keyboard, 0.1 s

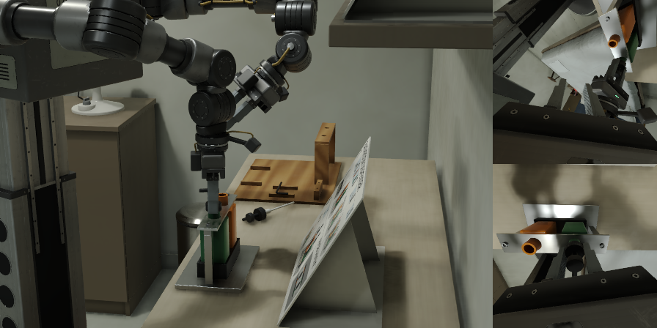R -77 568 1587, -2 100 -1, 7 -1 -100, 32. L -55 414 1707, -74 65 -17, 46 30 -84, 34. Camera 733, 0 29 96, 100 1 0

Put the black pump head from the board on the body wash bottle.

R> x31
